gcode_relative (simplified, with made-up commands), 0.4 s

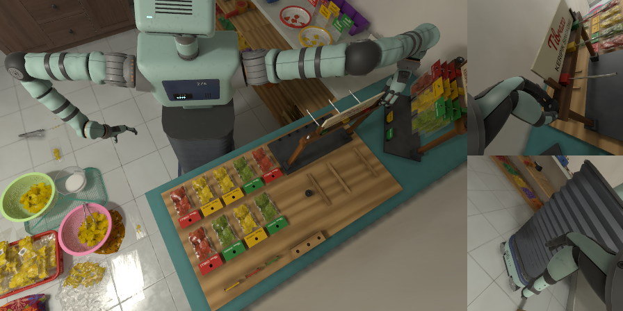R 63 -378 712, 1 0 -100, -50 87 -1, 81, tips 13 -10 103, 18 89 104, 3 90 105. L 168 686 1083, 0 0 -100, -96 29 0, 22, tips 13 -22 104, 18 -58 106, 3 -55 105. Base. Camera 655 73 1749, -40 7 -91, 8 100 4

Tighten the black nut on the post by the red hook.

T2 G91 G1 X-1.4 Y0.3 Z-0.2 A0.0 B0.0 C12.0 S22.4
T2 M100 (thumb) -0.2 13.2 3.7
T2 M100 (index) 0.6 -11.0 2.8
T2 M100 (middle) -0.2 -2.7 1.0
